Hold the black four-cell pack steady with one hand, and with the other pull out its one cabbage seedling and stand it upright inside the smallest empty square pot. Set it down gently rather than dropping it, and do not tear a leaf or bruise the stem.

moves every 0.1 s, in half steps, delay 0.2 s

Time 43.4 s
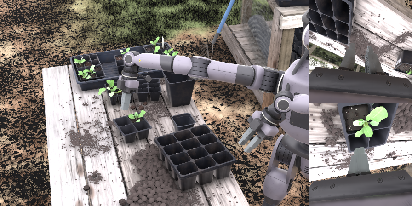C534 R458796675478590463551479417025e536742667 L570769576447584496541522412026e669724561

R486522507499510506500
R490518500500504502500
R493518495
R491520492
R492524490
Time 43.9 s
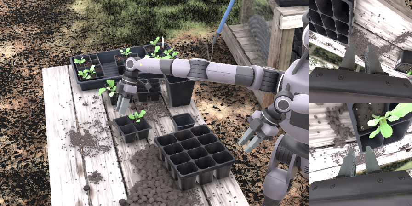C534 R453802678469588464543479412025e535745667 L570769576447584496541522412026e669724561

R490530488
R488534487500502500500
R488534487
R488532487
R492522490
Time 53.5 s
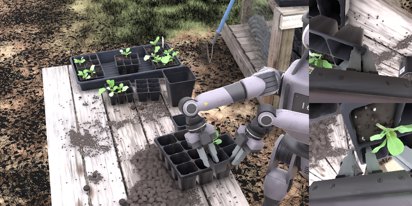C534 R540778571535588468589480542026e588725612 L561782571457590498542518411007e655745565

R473462515489486514500
R473466513487480516497
R476472516486476520500
R482480519484476519500
R491484523484476521500
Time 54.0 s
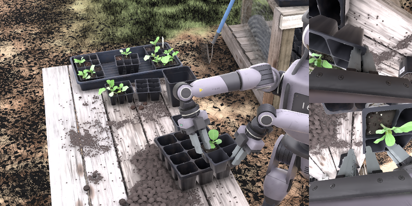C534 R532768575529589464582496557026e586720615 L561783571457591498543518411007e655745565

R494486527484476521500
R498488528484476521500
R500488531484476519500
R500488531486476520500
R500488531485476522500e517476516
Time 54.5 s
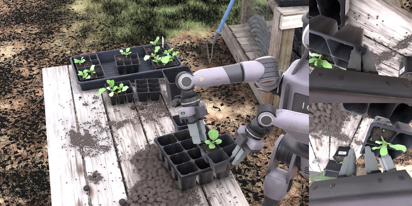C534 R531764582521587456566521573023e591715618 L561782571458591498543518411007e655745565

R502490529484476521500
R504490529484476519500
R509494528486476520500
R515498526485476522500
R522502525484476521500e524472525
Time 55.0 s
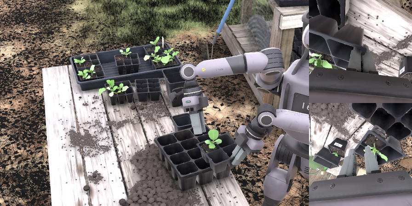C534 R532761590515584447542543580023e596709622 L561783571458591498542518411007e655745565

R525504526484476519500e520466535
R525506526486476520500e519472528
R526506524486476520500e519482518
R525504519486476520500e517486516
R523504519487480516500
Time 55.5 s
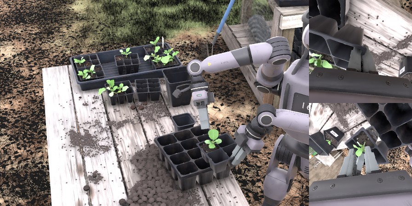C534 R539763597513578438513560579023e602702628 L561782571457591498542518411007e655744565

R516504513492486511500
R509502508495492507500
hold
hold
R500502498
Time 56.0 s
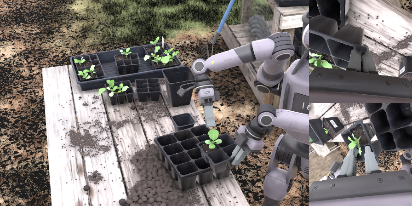C534 R542763600513574434498567574023e604700631 L561782571457590498543518411007e655745565

R501506494502500500500
R504510489
R505512483502500502500e506500501
R504514480e505496507
R504512480502500502500e503496505
